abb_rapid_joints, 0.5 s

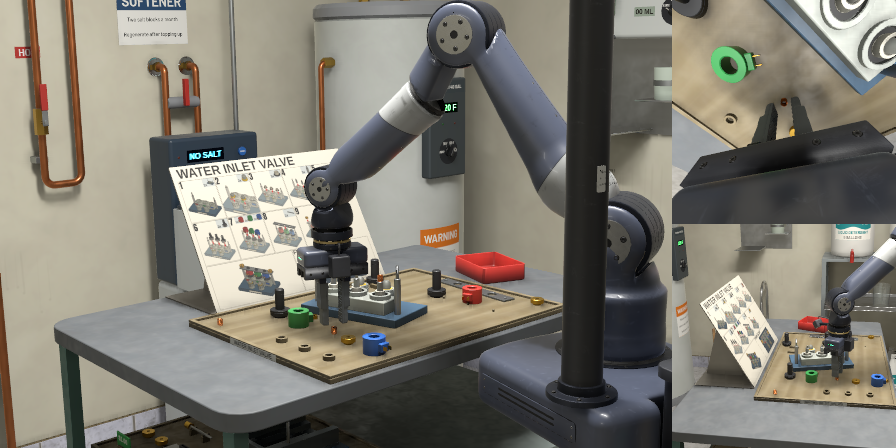R joints -36 43 87 0 50 41, 437 277 40, 0 0 -100, -9 -100 0, 23. Torso joints 544. Base. Camera -988 910 501, 90 -40 -19, -41 -91 -2
MoveAbsJ [-36.3,43.4,86.7,-0.2,49.6,41.4], vmax, fine, tool0;
g_MoveTo 22.7;
Set_torso [543.6];
Set_base [0.0,0.0,0.0];

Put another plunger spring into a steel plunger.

MoveAbsJ [-36.1,45.3,87.0,0.5,47.5,40.8], vmax, fine, tool0;
Set_base [0.1,0.0,0.0];
